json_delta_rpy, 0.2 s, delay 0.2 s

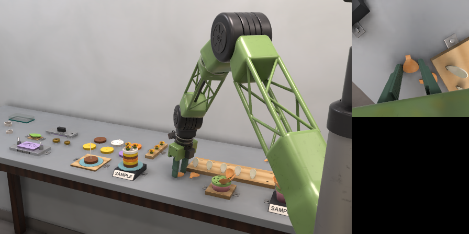R 944 185 4, 12 10 -99, 63 -78 0, 38. Base. Camera -390 433 695, 93 -16 -32, -17 -99 2

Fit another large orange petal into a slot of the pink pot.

{"arm": {"position": {"x": -7.4, "y": -5.6, "z": 16.9}, "rotation": {"roll": 3.7, "pitch": 1.6, "yaw": -8.3}}}
